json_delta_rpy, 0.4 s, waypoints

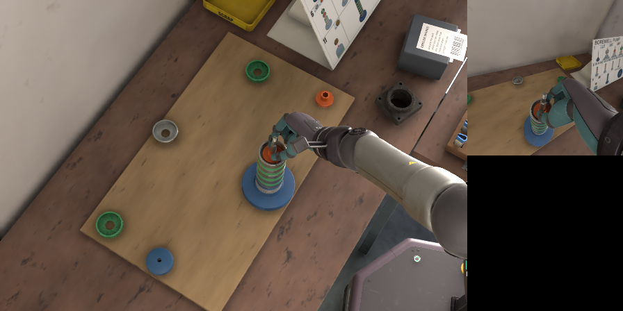R 542 -102 208, 45 20 -87, 42 -91 0, 6, tips 16 31 124, 16 58 126, 7 45 63, -10 43 56, -22 42 51. Camera 515 514 1500, 7 -41 -91, -98 -20 1

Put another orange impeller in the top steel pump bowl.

{"arm": {"position": {"x": -0.3, "y": 0.5, "z": 0.1}, "grip": 0.09, "thumb": {"thumb_x": 0.1, "thumb_y": -3.2, "thumb_z": -0.1}, "index": {"index_x": -0.3, "index_y": 3.4, "index_z": 0.0}, "middle": {"middle_x": 0.0, "middle_y": 0.0, "middle_z": -0.1}, "ring": {"ring_x": -0.2, "ring_y": 0.3, "ring_z": -0.2}, "little": {"little_x": 0.7, "little_y": -0.9, "little_z": 0.7}}}
